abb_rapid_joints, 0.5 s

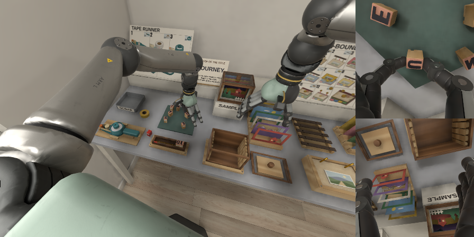R joints 121 20 -108 91 -84 29 67, 550 -104 258, 0 0 -100, 0 100 0, 126, tips 0 -75 145, 23 74 147, 0 74 147, -23 74 147. L joints 99 20 -122 65 -67 21 15, 652 208 46, -2 -1 -100, 52 85 -2, 18, tips 0 18 145, 23 -98 133, 0 -17 146, -23 -95 136. Torso joints 692. Base. Camera 129 33 616, 61 27 -75, 41 -91 0
T_ROB_R: MoveAbsJ [121.4,20.5,-108.0,90.5,-83.7,29.0,67.0], vmax, fine, tool0;
T_ROB_R: g_MoveTo 126.1;
T_ROB_R: Set_thumb [0.0,-75.3,145.1];
T_ROB_R: Set_index [23.0,73.6,146.7];
T_ROB_R: Set_middle [0.0,73.6,146.7];
T_ROB_R: Set_ring [-23.0,73.6,146.7];
T_ROB_L: MoveAbsJ [99.5,20.3,-121.9,64.6,-67.3,20.9,14.6], vmax, fine, tool0;
T_ROB_L: g_MoveTo 18.0;
T_ROB_L: Set_thumb [0.0,18.4,144.6];
T_ROB_L: Set_index [23.0,-98.1,133.2];
T_ROB_L: Set_middle [0.0,-17.3,145.8];
T_ROB_L: Set_ring [-23.0,-95.0,135.6];
Set_torso [691.8];
Set_base [0.0,0.0,0.0];

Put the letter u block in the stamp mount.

T_ROB_R: MoveAbsJ [121.4,20.5,-108.0,90.6,-83.7,29.0,67.0], vmax, fine, tool0;
T_ROB_L: MoveAbsJ [106.4,27.1,-120.1,81.7,-69.7,18.7,11.0], vmax, fine, tool0;
T_ROB_L: g_MoveTo 3.0;
T_ROB_L: Set_thumb [0.0,-1.0,136.1];
T_ROB_L: Set_index [23.0,-90.1,139.3];
T_ROB_L: Set_middle [0.0,12.2,131.3];
T_ROB_L: Set_ring [-23.0,-88.6,140.2];
